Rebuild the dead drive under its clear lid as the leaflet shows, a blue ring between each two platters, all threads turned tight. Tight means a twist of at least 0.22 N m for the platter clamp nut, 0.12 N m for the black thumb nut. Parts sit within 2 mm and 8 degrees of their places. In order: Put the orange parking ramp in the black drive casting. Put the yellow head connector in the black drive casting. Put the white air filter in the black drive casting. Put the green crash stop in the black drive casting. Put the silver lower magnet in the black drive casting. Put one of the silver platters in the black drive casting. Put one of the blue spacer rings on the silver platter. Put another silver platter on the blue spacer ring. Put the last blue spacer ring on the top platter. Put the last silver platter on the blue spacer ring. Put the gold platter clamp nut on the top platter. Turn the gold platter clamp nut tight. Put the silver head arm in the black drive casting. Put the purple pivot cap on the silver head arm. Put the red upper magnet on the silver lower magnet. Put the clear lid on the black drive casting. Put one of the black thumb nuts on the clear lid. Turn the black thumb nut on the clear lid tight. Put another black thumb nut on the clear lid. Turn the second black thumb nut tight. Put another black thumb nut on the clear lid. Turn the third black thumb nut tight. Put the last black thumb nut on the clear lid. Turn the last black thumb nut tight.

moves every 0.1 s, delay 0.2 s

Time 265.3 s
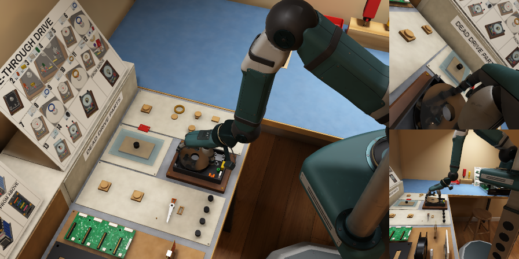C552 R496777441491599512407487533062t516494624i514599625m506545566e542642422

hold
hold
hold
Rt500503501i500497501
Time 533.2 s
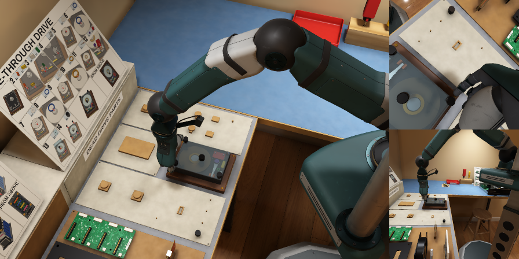C552 R482768437508580560488560421049t515503625i515591625m506544574e536644412

R499500500500441499500
R499500500500440500500
R498500500500447500500
R495500502500469500500
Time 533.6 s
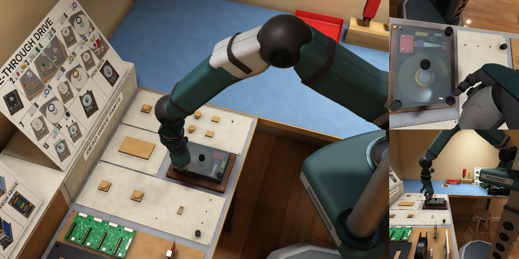C552 R480768436461580546552560439049t515503625i515591625m506544574e538641412

R493500504500496500500
R496500505500527500500
R501500505500548500500
R503500504500558500500i499497501
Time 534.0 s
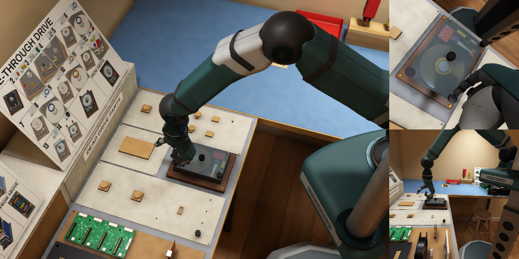C552 R478768437449580532568560458050t515503625i515593625m506544574e538642412

R504500503500561500500i499496501
R504500502500561501500i499495501
R505500501501561501500i499494501
R505500500500560501500i499494500
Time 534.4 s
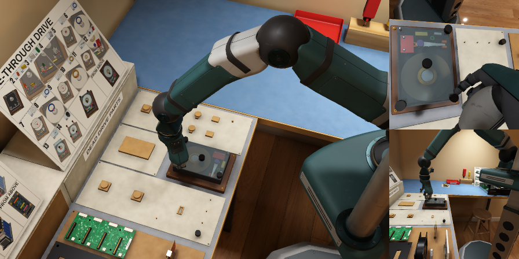C552 R481768439488580559517560422051t515503625i516593625m506544574e537645413

R505501499500560500500i499493500
R504500499500561500500
R504500498500561501500
R504500497501561501500i498493501
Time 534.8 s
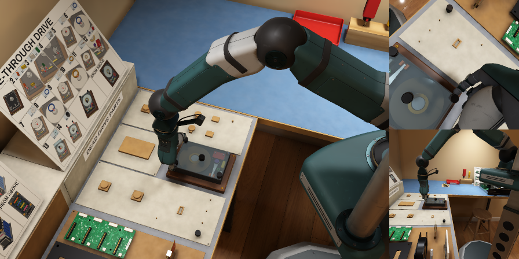C552 R485768438536580549454560435050t515503625i516592625m506544574e536646415

R503500496500561501500
R501500496500561500500
R501501496500561500500i498492500
R501500496500561500500i498491500
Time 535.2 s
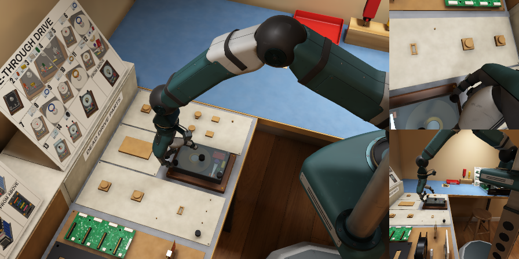C552 R487768434560580506420560492050t515503625i515592625m506544574e537646416

R500500495500561500500
R499500495500561500500i499492500
R498500495500561499500i501492501
R498501496499561499500
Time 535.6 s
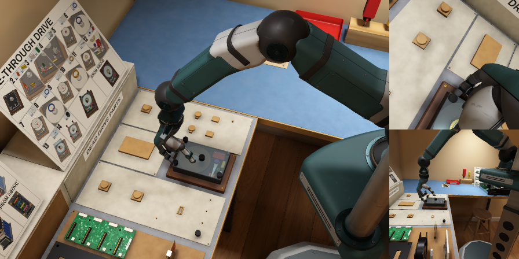C552 R485768431544580459441560554050t515503625i514591625m506544574e539644418

R497501497500561499500
R497501498500561499500i500491500
R496500498500561499500
R497501499500561499500
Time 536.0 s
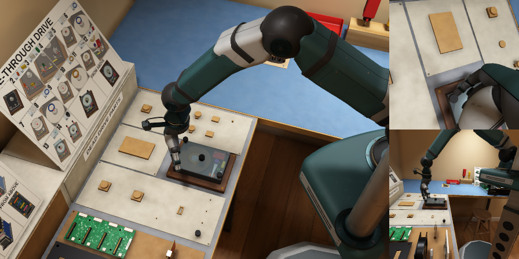C552 R481768429498580440501560580049t515503625i515591626m506544574e540641417

R498501500500561499500
R498500501500561499500
R498500502500561499500
R499500502500561499500
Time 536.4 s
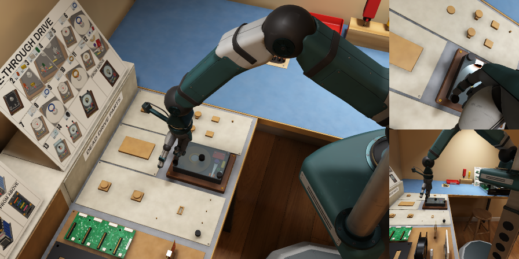C552 R477768432454580461560561552049t515503625i517590625m506544574e540640415

R501500501500555499500
R504500499500533500500i495492501
R506500498500506500500
R504500498500475500500
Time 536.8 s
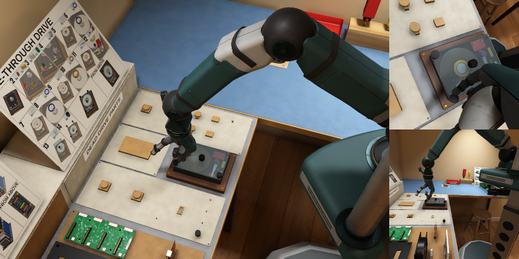C552 R477768435440580504580560495049t515503625i517590625m506544574e539640413

R502500499500453500500i499497500
R501500499500443500500i500499500
R500500499500441500500i501501500
R501500499500441500500
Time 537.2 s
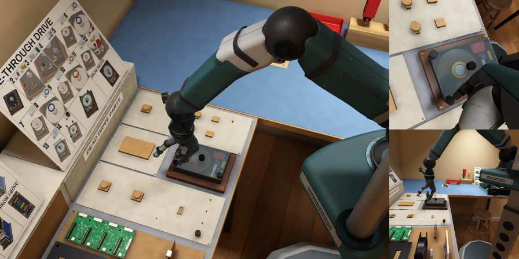C552 R479768433444580479575560527046t515503625i512584626m506544574e540640415

R501500499500441500500i502502499
R501500499500440501500i502502499
R502500499500440500500i501503500
R502500500500440500500i501503500
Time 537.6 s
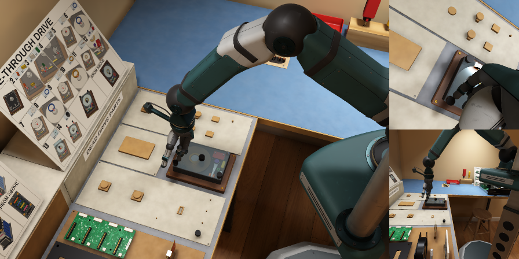C552 R480768431478580444530560574047t515503625i514587625m506544574e540641417

R502500501500440500500
R502499501500441500500
R502500501500447500500i500501500
R501500500500468500500
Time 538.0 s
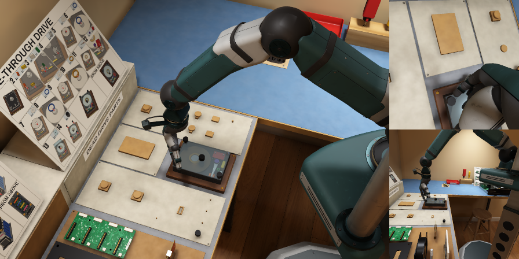C552 R483768431527580446464560571049t515503625i515590625m506544574e539644418

R501500500
hold
hold
R500500501500477500500
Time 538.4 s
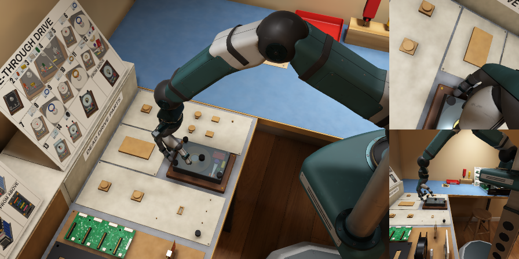C552 R484768432546580460440560553049t515503625i515590625m506544574e538645418

R500500501500453500500
R500500501500441500500
R501500501500441500500
R501499501500440500500
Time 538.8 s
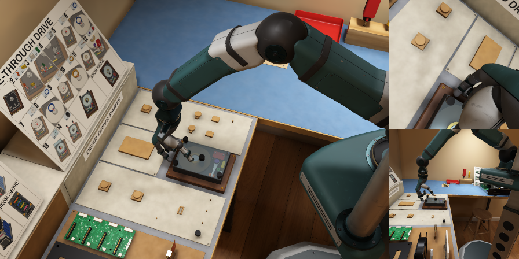C552 R485768433558580482424560524049t515503625i515590625m506544574e537647417

R500499502500440500500
R499500502500440500500
R499500501500441500500
R499500501500441500500
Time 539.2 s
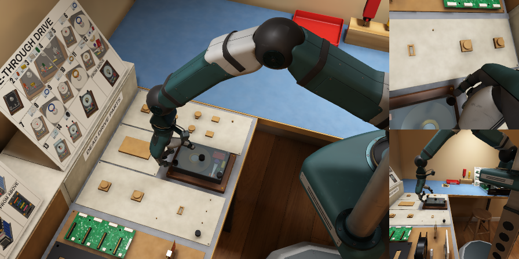C552 R484768436552580531431560459049t515503625i515590625m506544574e536647414

R499499501500441500500
R499500500500440500500
R499500500500440500500
R499500500500440500500
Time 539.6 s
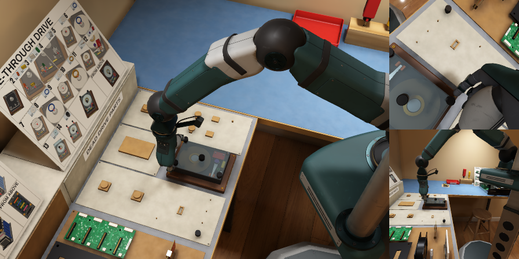C552 R482768437511580559485560422049t515503625i515590625m506544574e536645412

R499500500500441500500
R499500499500441500500
R498499499500445500500
R499500499500464499500
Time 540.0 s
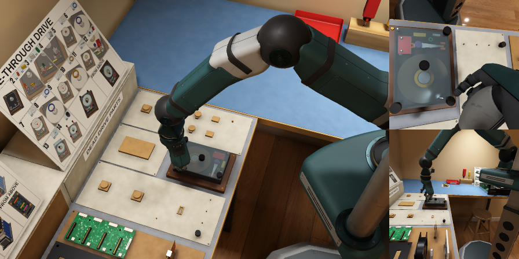C552 R480768437463580548549560437049t515503625i515590625m506544574e538641412

R500500500500485500500
hold
R500500500500500500500
hold
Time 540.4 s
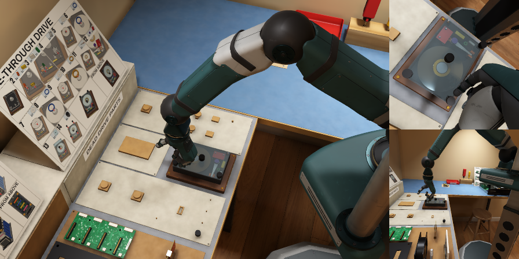C552 R479768436446580528571560463049t515503625i515590625m506544574e539640412

hold
R496500502
R493499504500505500500
R496500505500524500500
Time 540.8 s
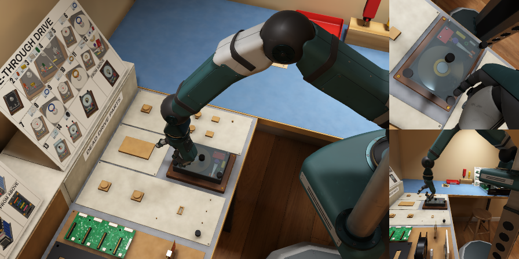C552 R479768436447580528571560463049t515503625i515590625m506544574e538641412

R500500505500545500500
R503500505500557500500i500497501
R504500504500560500500i500496501
R505500503500560501500i500495501
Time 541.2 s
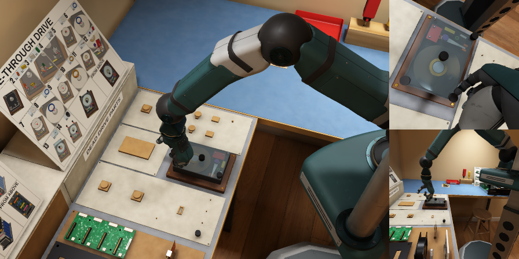C552 R479768438463580547550560437051t515503625i515593625m506544574e537643412

R505500501501560501500i499494500
R505500500500560501500i499494500
R505500500500561500500i499493500
R505500499500561500500
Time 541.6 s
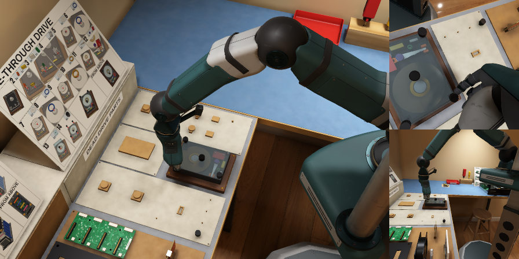C552 R483768439510580559487560421050t515503625i516593625m506544574e536645413

R505500498500560501500i499493501
R504500497500560501500
R504500496500560500500
R503500496500561500500i499492500
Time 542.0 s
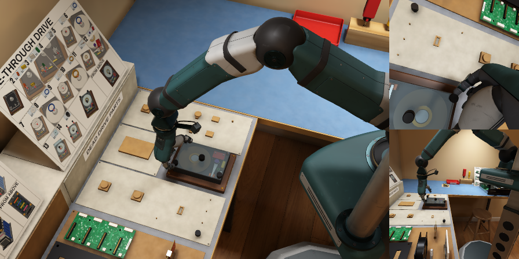C552 R486768436551580532432560458050t515503625i515592625m506544574e537646416

R502500496500561500500
R501500495500561500500i499491500
R500500495500560500500
R499500496500561500500
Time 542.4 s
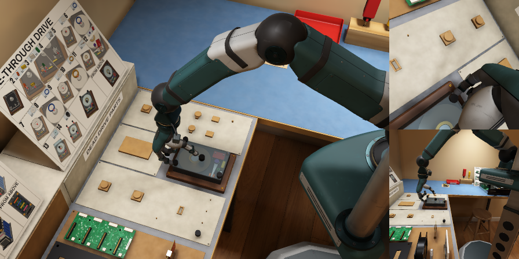C552 R486768432558580483423560522050t515503625i516592625m506544574e538645417

R499500496500560500500
R499501497499561499500
R497501497499561499500
R497501498499560499500i499492501
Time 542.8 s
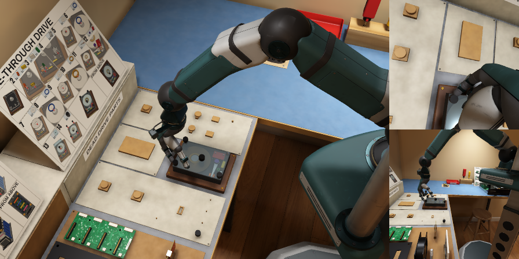C552 R483768430525580446465560572049t515503625i515591625m506544574e539642417

R497500498500560499500
R497501499499560499500
R498501500499561499500
R499501501499560499500i497492500
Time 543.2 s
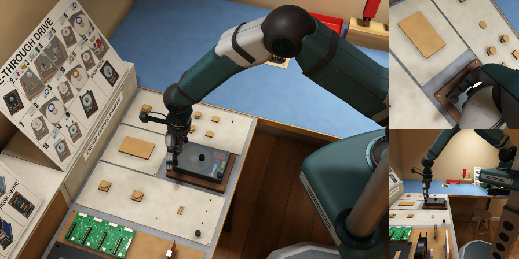C552 R479768430476580445531560574049t515503625i517591626m506544574e540641416

R499501501499561499500
R499501502500561499500i496492500
R500501501500557499500
R504500498500537499500
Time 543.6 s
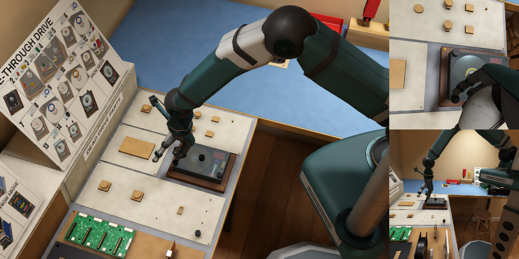C552 R476768434442579481575561526049t515503625i518590626m506544574e539640414

R506500496500512500500i495493500
R505500497500481500500
R502500499500457500500
R501499500500444500500i500499500
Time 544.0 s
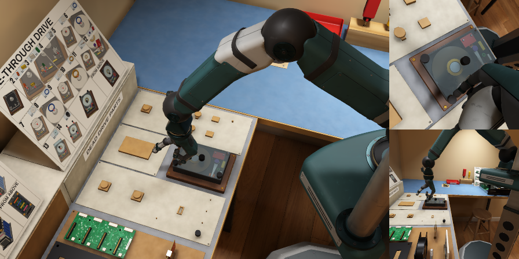C552 R478768434440580503580560496047t515503625i513586626m506544574e540640413

R501499499500441500500i500500499
R501500499500441500500i501501500
R501500500500441500500i501502500
R501500499500440500500i502503500
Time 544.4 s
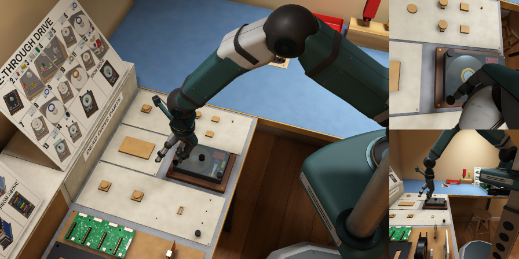C552 R479768432455580460560560553047t515503625i512585625m506544574e540640416

R502500499500440500500i502503500
R502500500500440500500i501503500
R502500500500440501500i501502500
R502500501500440501500
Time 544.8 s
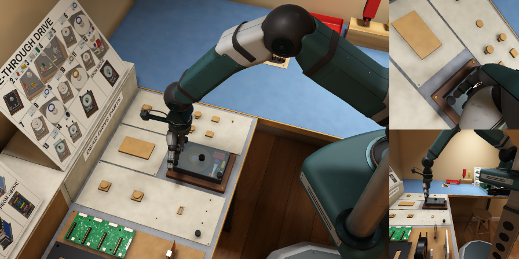C552 R482768431500580440501560580048t515503625i515589625m506544574e539643418

R502500501500441500500
R501500501500441500500
R501500501500440500500
R501500501500440500500
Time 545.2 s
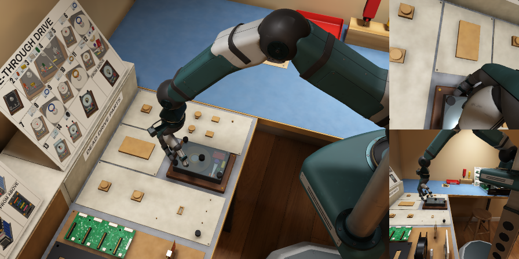C552 R484768432545580460440560553049t515503625i515590625m506544574e538646418

R501500501500440500500
R500499502500441500500
R500499502500441500500
R500500501500441500500
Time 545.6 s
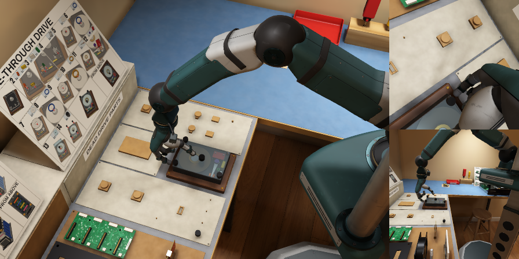C552 R485768434560580507421560491049t515503625i515590625m506544574e536647416

R500500501500440500500
R499500501500440500500
R498499501500441500500
R499500500500441499500
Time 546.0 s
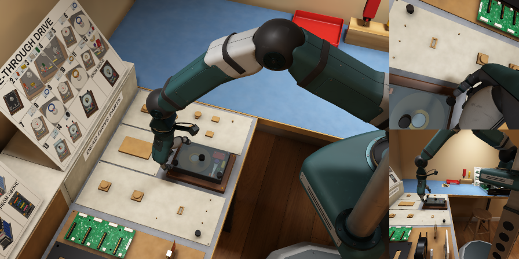C552 R484768437534580550454560435049t515503625i515590625m506544574e536646413

R499500500500440499500
R499500500500440500500
R498500500500440500500
R499500500500441500500
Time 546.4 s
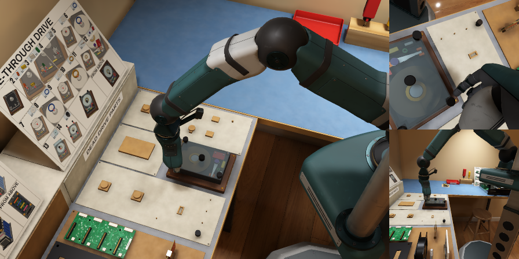C552 R481768437486580558519560422049t515503625i515590625m506544574e537643411

R499499500500445500500
R500499499500464500500
R500500499
hold
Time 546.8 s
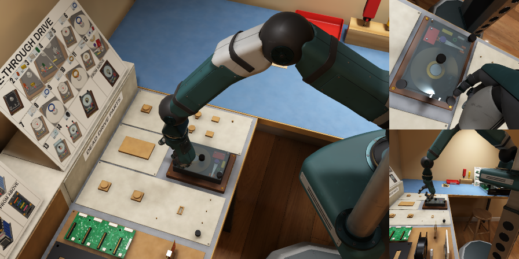C552 R479768436448580531568560459049t515503625i515590625m506544574e539640412

hold
R496500502
R493500504500504500500
R495500505500524500500
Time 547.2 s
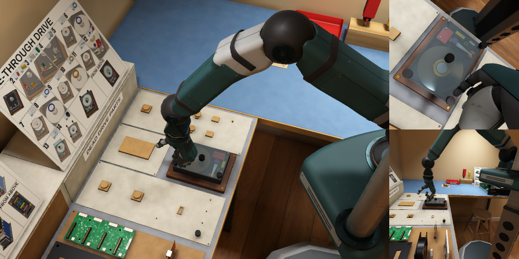C552 R479768436447580528571560463049t515503625i515590625m506544574e539641412

R500500505500545500500
R503500505500557500500
R504500504500560500500i499497501
R505500503500560501500i499496501
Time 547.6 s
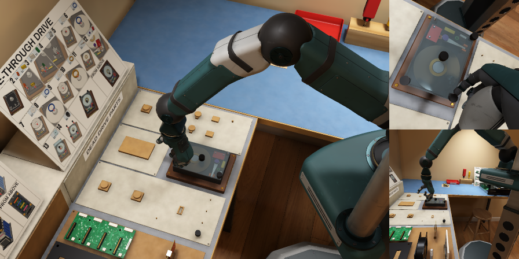C552 R479768438463580547550560437050t515503625i516593625m506544574e537643412

R505500501501560501500i499495501
R505500500500561501500i499494501
R505500499500560500500i499493500
R505500499500560500500
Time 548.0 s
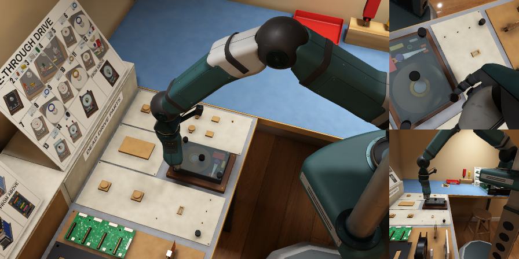C552 R483768439510580559487560421051t515503625i515593625m506544574e536645413

R505500498500560500500i500493500
R504500497500561501500
R504500496500561501500
R503500495500560500500i499492501
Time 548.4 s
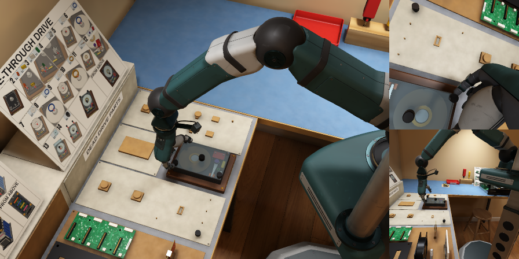C552 R486768436551580532433560458050t515503625i515592625m506544574e536646416

R502500496500561500500
R501500496500561500500
R500500496500561500500i499492500
R499500495500561499500
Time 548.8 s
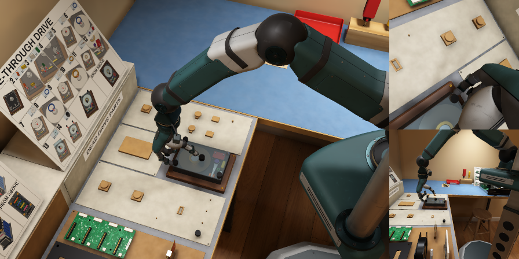C552 R486768432557580483423560522050t515503625i516592625m506544574e538645417

R498501495500561499500i499492500
R498501496500560500500
R498500497500561500500i498492500
R498500498499561499500
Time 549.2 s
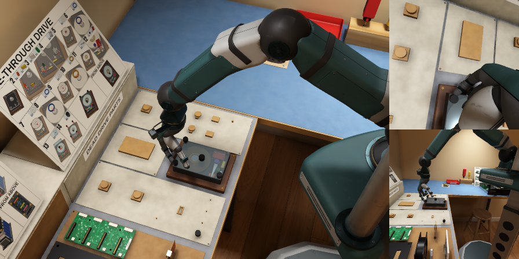C552 R483768429525580446465560572049t515503625i516591625m506544574e539643417

R498500499499560499500
R498501500499561499500
R497501500499561499500i498492501
R498501501499561499500
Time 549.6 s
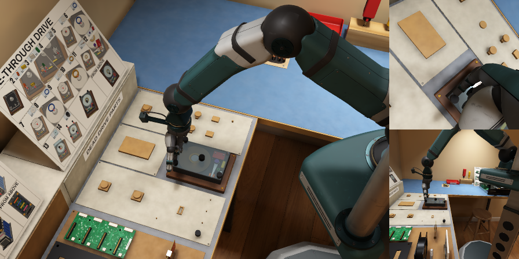C552 R479768430476580445530560574049t515503625i516591625m506544574e540641416

R499501501499560499500
R499501502499560499500
R500500501500557499500i496491500
R502500499500538500500
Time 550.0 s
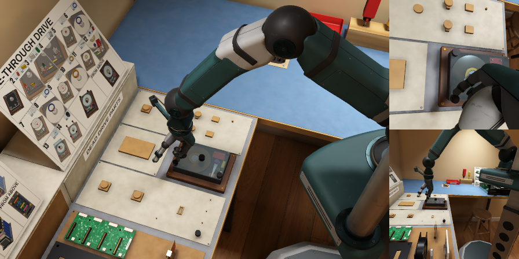C552 R477768434442579481575561526049t515503625i517591626m506544574e539640414

R505500499500513500500
R505500500500481500500
R502499500500456500500i501496500
R501499499500443500500i501499500
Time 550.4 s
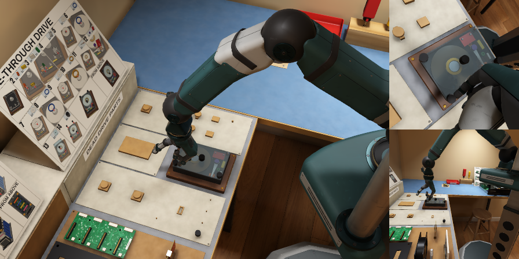C552 R478768434440580504580560495047t515503625i512585626m506544574e540640413

R500500499500440500500i501500500
R501500499500440500500i502501500
R501500499500441500500i502502500
R501500499500441501500i502503500
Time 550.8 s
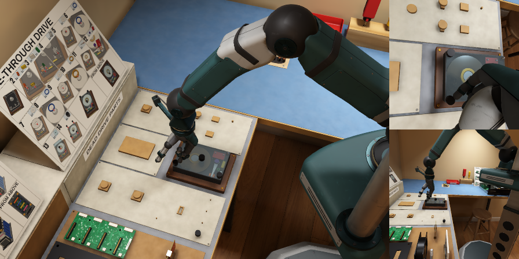C552 R479768432455580460560560553047t515503625i513585625m506544574e540640416

R502500499500440501500
R502500500500440500500i500503500
R502500500500440500500
R502500501500440500500
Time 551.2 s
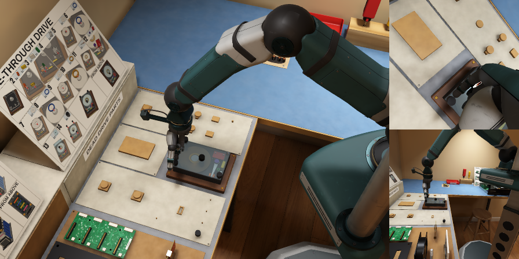C552 R482768431500580440500560580048t515503625i515588625m506544574e540643418

R502500501500440500500i500501500
R502500501500441500500
R501500501500441500500
R501500501500441500500
